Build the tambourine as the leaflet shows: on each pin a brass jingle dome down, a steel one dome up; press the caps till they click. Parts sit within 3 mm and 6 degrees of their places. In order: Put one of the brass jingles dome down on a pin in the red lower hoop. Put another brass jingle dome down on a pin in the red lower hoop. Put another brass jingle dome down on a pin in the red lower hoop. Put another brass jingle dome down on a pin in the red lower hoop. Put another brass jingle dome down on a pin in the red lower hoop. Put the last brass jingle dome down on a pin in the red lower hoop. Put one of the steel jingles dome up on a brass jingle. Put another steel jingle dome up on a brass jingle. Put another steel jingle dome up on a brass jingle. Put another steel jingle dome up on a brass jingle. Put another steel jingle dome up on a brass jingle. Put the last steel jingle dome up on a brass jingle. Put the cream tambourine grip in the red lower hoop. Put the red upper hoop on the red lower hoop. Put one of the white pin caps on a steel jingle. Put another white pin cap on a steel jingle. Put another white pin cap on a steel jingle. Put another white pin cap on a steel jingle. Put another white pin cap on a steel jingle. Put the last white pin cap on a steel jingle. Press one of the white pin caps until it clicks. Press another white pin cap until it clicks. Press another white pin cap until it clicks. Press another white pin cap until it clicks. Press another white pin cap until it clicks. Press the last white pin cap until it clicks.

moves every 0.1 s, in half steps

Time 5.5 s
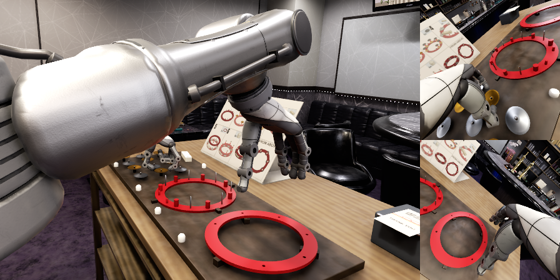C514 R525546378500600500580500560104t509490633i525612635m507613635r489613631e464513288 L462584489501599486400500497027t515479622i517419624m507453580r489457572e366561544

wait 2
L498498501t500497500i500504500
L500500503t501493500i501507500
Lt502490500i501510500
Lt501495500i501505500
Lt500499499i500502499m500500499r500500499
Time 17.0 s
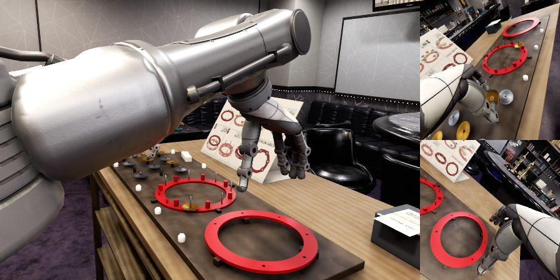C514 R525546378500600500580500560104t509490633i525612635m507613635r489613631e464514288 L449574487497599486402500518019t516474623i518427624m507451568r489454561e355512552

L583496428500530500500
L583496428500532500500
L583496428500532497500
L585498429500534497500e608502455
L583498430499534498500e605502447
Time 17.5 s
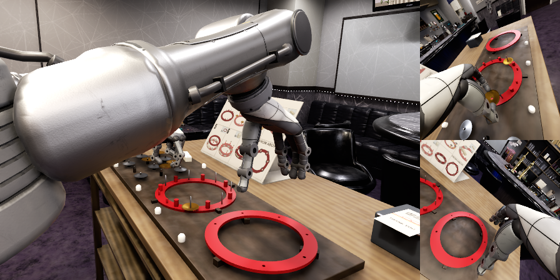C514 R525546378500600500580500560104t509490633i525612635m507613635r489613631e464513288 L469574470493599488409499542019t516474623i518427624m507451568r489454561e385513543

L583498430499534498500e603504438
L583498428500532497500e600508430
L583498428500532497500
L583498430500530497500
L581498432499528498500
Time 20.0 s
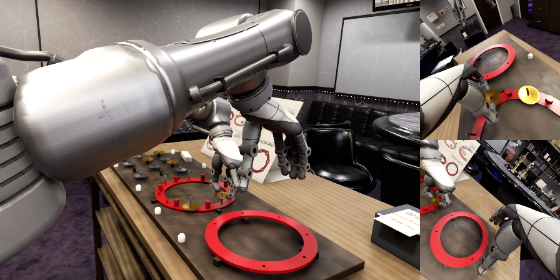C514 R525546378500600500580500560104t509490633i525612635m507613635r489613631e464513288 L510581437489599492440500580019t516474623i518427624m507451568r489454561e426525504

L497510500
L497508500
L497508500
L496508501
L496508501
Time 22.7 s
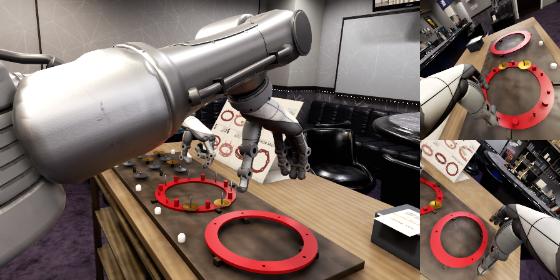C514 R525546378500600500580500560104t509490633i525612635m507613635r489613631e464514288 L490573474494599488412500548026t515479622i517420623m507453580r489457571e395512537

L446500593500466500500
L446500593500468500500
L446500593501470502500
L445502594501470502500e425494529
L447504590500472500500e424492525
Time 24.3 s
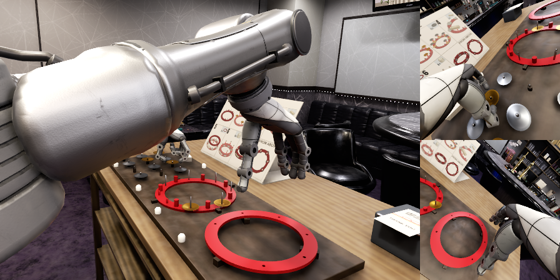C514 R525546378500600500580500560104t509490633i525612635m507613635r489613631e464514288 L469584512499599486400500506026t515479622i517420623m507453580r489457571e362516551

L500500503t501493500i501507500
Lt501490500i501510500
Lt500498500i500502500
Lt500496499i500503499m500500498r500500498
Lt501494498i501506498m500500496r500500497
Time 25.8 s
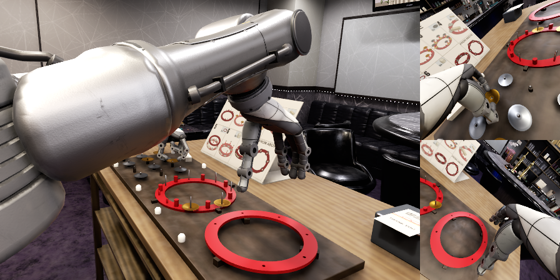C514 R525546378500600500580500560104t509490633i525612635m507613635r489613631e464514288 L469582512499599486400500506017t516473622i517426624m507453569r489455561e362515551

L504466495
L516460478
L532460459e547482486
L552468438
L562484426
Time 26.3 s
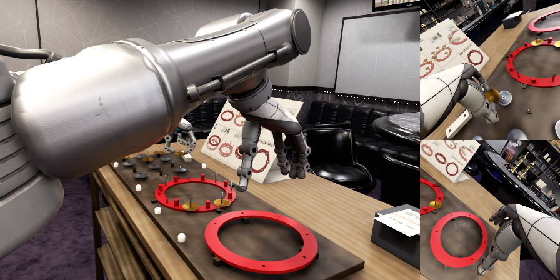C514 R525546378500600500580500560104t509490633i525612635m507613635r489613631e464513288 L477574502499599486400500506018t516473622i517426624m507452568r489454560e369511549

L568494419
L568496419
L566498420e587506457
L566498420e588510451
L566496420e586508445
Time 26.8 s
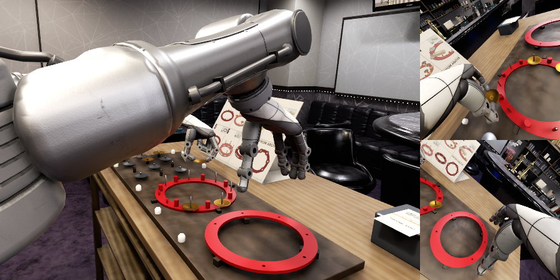C514 R525546378500600500580500560104t509490633i525612635m507613635r489613631e464514288 L495573482498599486400499506018t516473622i517426624m507452568r489454560e392514538

L566498420
L566500420
L564500422
L561502427
L552506435
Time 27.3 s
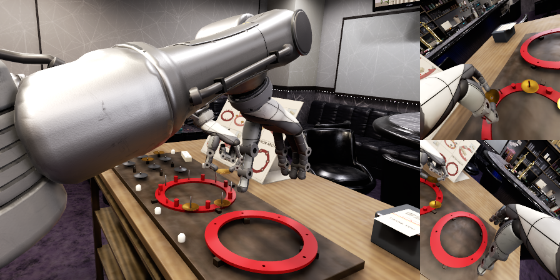C514 R525546378500600500580500560104t509490633i525612635m507613635r489613631e464514288 L511574463498599486400499506018t516473622i517426624m507452568r489454560e412516522

L536512457e544510451
L520514476
L507508493
hold
L497500502
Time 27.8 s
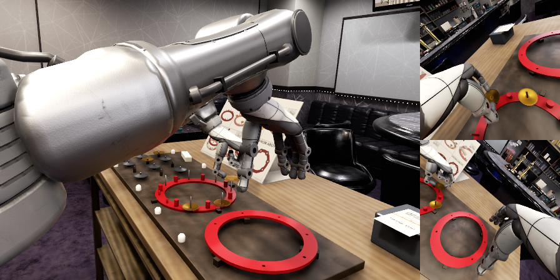C514 R525546378500600500580500560104t509490633i525612635m507613635r489613631e464514288 L517577456499599486400500506018t516473622i517426624m507452568r489454560e418518516

hold
hold
L498498504
L496500505
L496504505
L497508502
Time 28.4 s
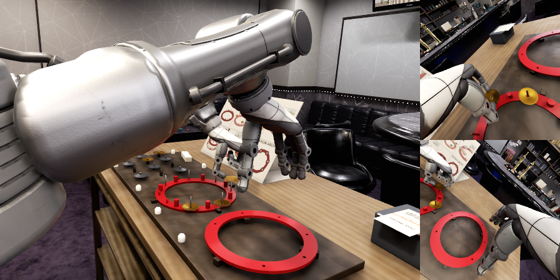C514 R525546378500600500580500560104t509490633i525612635m507613635r489613631e464514288 L517577457499599486400500506018t516473622i517426624m507452568r489454560e418518516

L497510500
L497510500
L496508501
L497508502
L498508501
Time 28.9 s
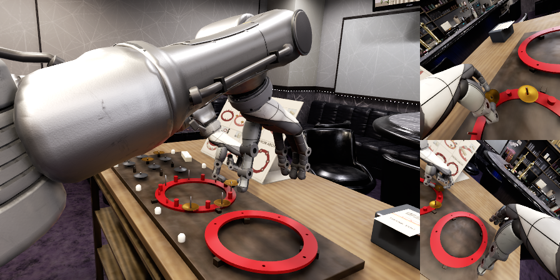C514 R525546378500600500580500560104t509490633i525612635m507613635r489613631e464514288 L517580457499599486400500506018t516473622i517426624m507452568r489454560e418520516

L497508500
L497510500
L497510500
L498510501
L496508501
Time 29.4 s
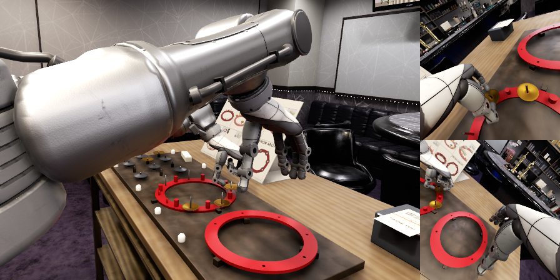C514 R525546378500600500580500560104t509490633i525612635m507613635r489613631e464514288 L517583457499599486400500506018t516473622i517426624m507452568r489454560e418522516

L496508501
L498508501
L498508501
L497508500
L496506501
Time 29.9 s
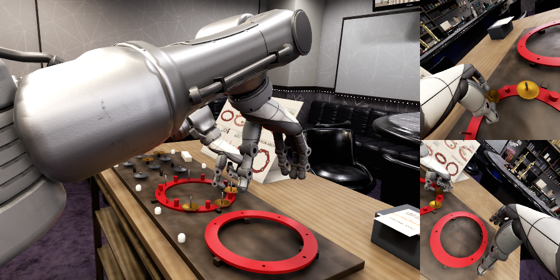C514 R525546378500600500580500560104t509490633i525612635m507613635r489613631e464514288 L517586457499599486400500506018t516473622i517426624m507452568r489454560e418524516

hold
hold
Lt500495499i501506498m500500501r500499501
L498500501500498500500t500499499i500501499m500501505r500501504
Lt499504500i499496500m500499508r500503507
L497496500t499506500i499494500m500499508r500503508
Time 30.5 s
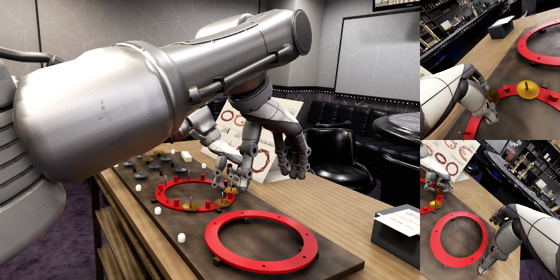C514 R525546378500600500580500560104t509490633i525612635m507613635r489613631e464514288 L517586457499599486400500505018t516474622i517426623m507453572r489456564e418525516

L496482501t499506500i499493500m500500507r500501507
L497464502m500501505
L489448508t500501500i500499500
L477442516e484460516
L454454538
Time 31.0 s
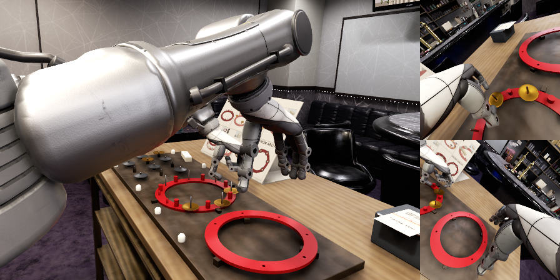C514 R525546378500600500580500560104t509490633i525612635m507613635r489613631e464513288 L516579458500599486400500505027t515479622i517419623m507453580r489457571e416519518

L432468556
L417486570
L413494575e421490569
L412500576e417486562
L411498574e413486558
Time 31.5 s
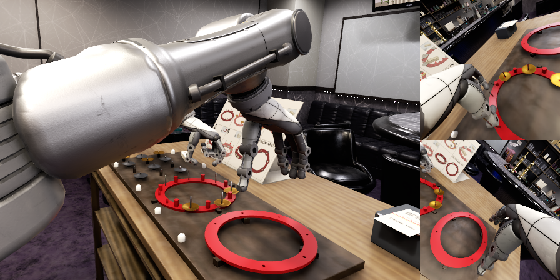C514 R525546378500600500580500560104t509490633i525612635m507613635r489613631e464513288 L496574475500599486400501505027t515479622i517420623m507453580r489457571e397514536

L411500574500498503500
L412498573
L411500574
L413498575
L412500576
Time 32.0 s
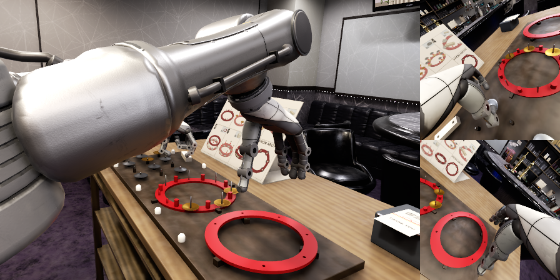C514 R525546378500600500580500560104t509490633i525612635m507613635r489613631e464514288 L473573494500599487400501504027t515479622i517420623m507453580r489457571e371512548

L411500574500498503500e396478523
L411502574
L413504575
L421516569
L433530558
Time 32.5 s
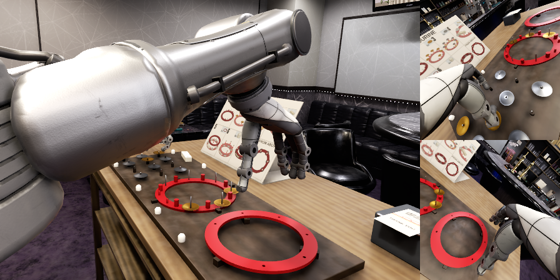C514 R525546378500600500580500560104t509490633i525612635m507613635r489613631e464514288 L451575513500599486400500503027t515479622i517420623m507453580r489457571e344508552

L456542534
L479546515500500500500
L494536505
L498522501
hold
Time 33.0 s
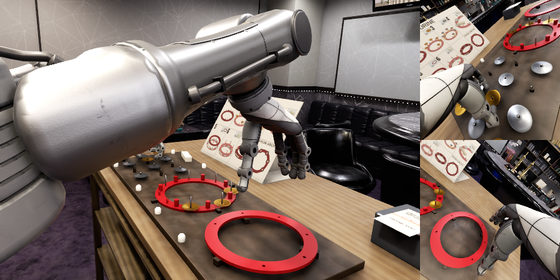C514 R525546378500600500580500560104t509490633i525612635m507613635r489613631e464514288 L446584518500599486400500503027t515479622i517420623m507453580r489457571e339512553

hold
L497498500
hold
hold
hold
L499498498
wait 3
L499500498t500497500i500503500
Lt501493500i501507500
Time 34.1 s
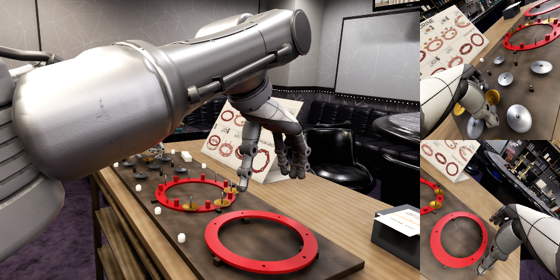C514 R525546378500600500580500560104t509490633i525612635m507613635r489613631e464514288 L446585518500599486400500503026t515479622i517420623m507453580r489457571e339512553

L497500500t502490500i501510500
Lt500498500i500502500
Lt500496499i500503498m500500497r500500498
Lt501494499i501506498r500500497
Lt501493499m500500496r500500497
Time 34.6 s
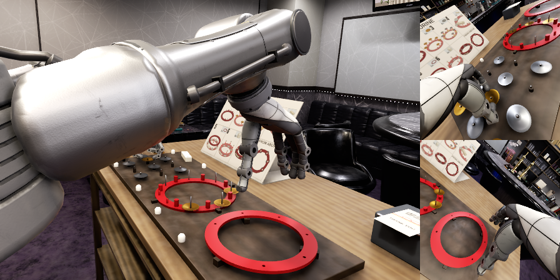C514 R525546378500600500580500560104t509490633i525612635m507613635r489613631e464514288 L446584518500599486400500503019t516474622i517426623m507453579r489457570e339512553

Lt501493499m500500497r500500497
Lt501493499m500500497r500500497
Lm500500497r500500497
hold
L497498500m500500497r500499497
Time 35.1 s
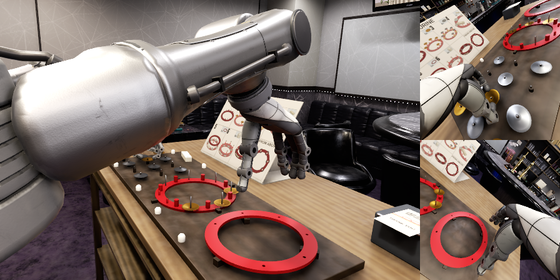C514 R525546378500600500580500560104t509490633i525612635m507613635r489613631e464514288 L446584518500599486400500503018t516473622i517426623m507453573r489457565e339512553

L497496500
L499490498m500500497r500499497
L499484498
L500474497500498500500i501506498m500499497r500499498
L505466494
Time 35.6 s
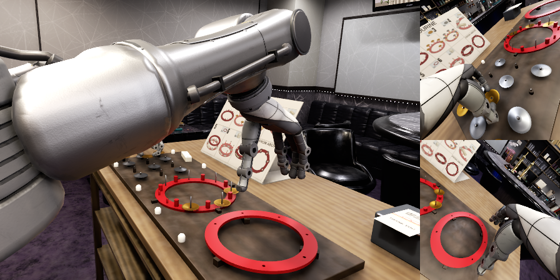C514 R525546378500600500580500560104t509490633i525612635m507613635r489613631e464514288 L446581518500599486400500502018t516473623i517426624m507452569r489455561e338510553

L522460482500494500500e528484497
L543460467500492500500r500499499
L565472453500488500500
L578484444500486500500
L583494438500484500500
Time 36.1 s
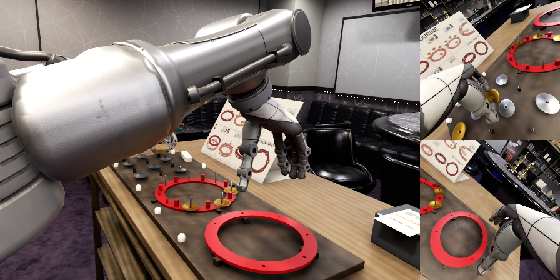C514 R525546378500600500580500560104t509490633i525612635m507613635r489613631e464514288 L461574507500599486400499493018t516473623i518426624m507452568r489454560e353510552

L585496436502482499500
L583498438500480497500e612520474
L583498438500480497500
L583498438500482497500
L585498436502482499500
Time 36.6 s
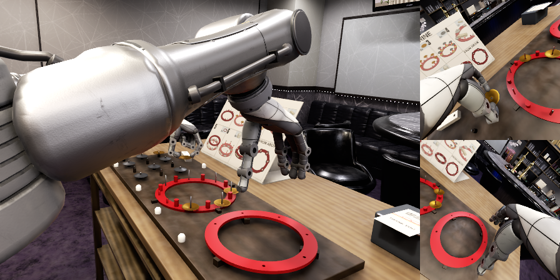C514 R525546378500600500580500560104t509490633i525612635m507613635r489613631e464514288 L483574491503599486403499476018t516473623i518426624m507452568r489454560e381515545

L585500436502482499500e605510444
L583500440500484497500
L576504445500486497500
L568506451500488497500
L546512464500492497500
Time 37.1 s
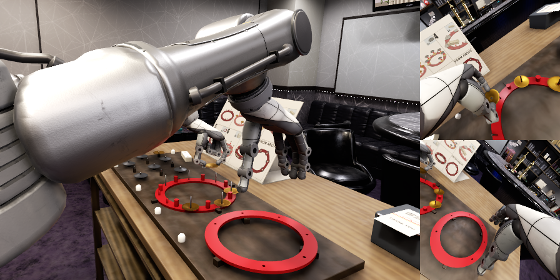C514 R525546377500600500580500560104t509490633i525612635m507613635r489613631e464514288 L504575476504599487407499464018t516473623i518426624m507452568r489454560e405518530

L526516481
L508512494
hold
hold
hold
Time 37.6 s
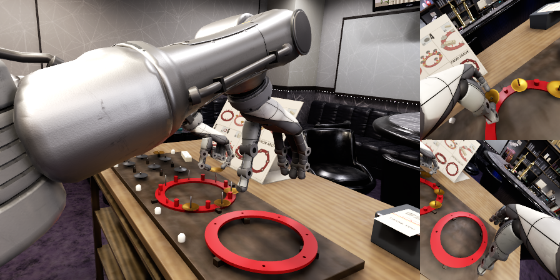C514 R525546378500600500580500560104t509490633i525612635m507613635r489613631e464514288 L506577475505599487407500463018t516473623i518426624m507452568r489454560e408520527

L497498500500498500500
hold
L498498501500500500500
L498500504
L497502502
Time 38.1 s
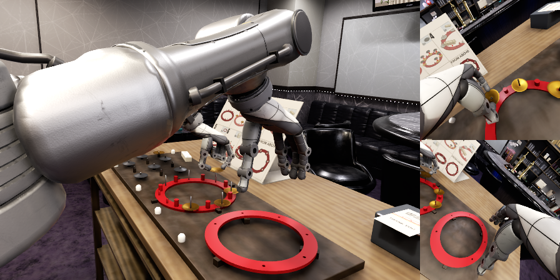C514 R525546378500600500580500560104t509490633i525612635m507613635r489613631e464514288 L506577475505599487407500463018t516473623i518426624m507452568r489454560e408520527

L497506502
L497508500
L498508501
L497508502
L497508502
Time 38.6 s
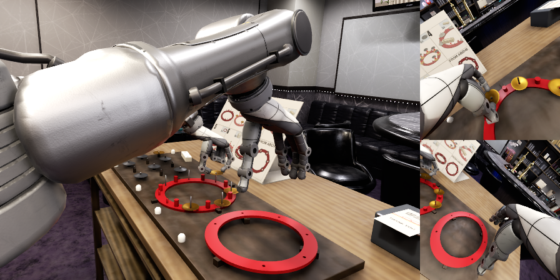C514 R525546378500600500580500560104t509490633i525612635m507613635r489613631e464514288 L506580475505599487407500463018t516473623i518426624m507452568r489454560e408522527

L497508500
L497508500
L497510500
L497510502
L497510502e502500499
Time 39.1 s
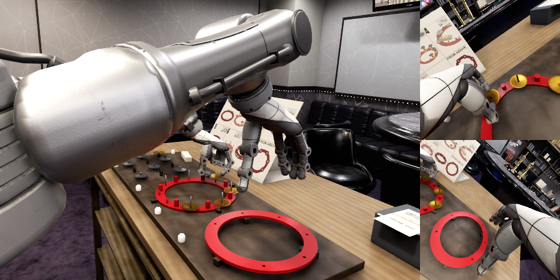C514 R525546378500600500580500560104t509490633i525612635m507613635r489613631e464514288 L506583475505599487407500463018t516473623i518426624m507452568r489454560e408524527

L497508502e502500499
L497508500
L497508500
L498508501
L498508501
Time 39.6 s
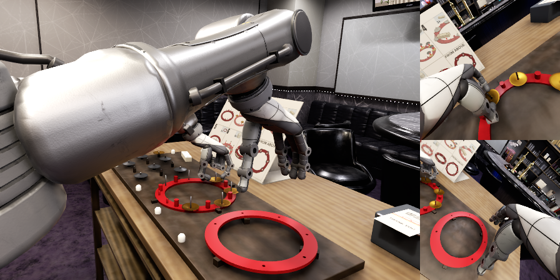C514 R525546378500600500580500560104t509490633i525612635m507613635r489613631e464514288 L506585475505599487407500463018t516473623i518426624m507452568r489454560e409524527

L497506500
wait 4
L497498502
hold
hold
hold
Lt501494498i501505498m500500501r500500501
Lt500499499i500501499m500501505r500502505
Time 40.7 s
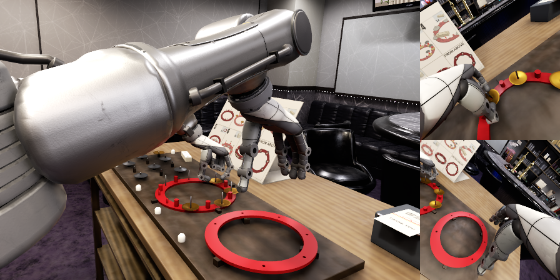C514 R525546378500600500580500560104t509490633i525612635m507613635r489613631e464514288 L506586475505599487407500463018t516473623i518426624m507452568r489454560e408525527

Lt499504500i499496500m500502508r500502509
L497496502t499506500i499494500m500500507r500500508
L497480502t499506500i499493500m500500507r500501506
L496462501m500500505r500501504
L486448505500502500500t500501500i500499500
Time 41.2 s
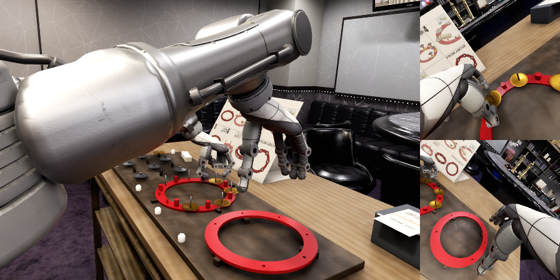C514 R525546378500600500580500560104t509490633i525612635m507613635r489613631e464514288 L506583475505599487407500463027t515479622i517419623m507453579r489456570e408523527

L472448515500504500500
L443458534500508500500
L418472547500510500500e428472554
L402486556498512501500
L399494558498514501500
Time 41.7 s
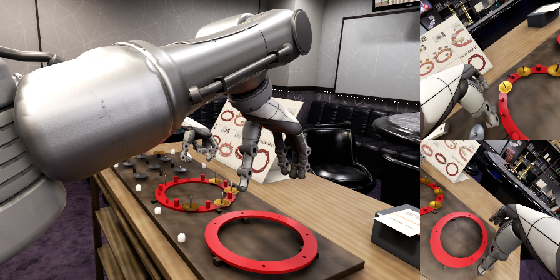C514 R525546378500600500580500560104t509490633i525612635m507613635r489613631e464513288 L491573484505599487405501469027t515479622i517420623m507453580r489457572e393516539

L399500558500516503500
L399502558500516503500
L399500558500516503500
L397500559498516501500e380476532
L397500559498518501500
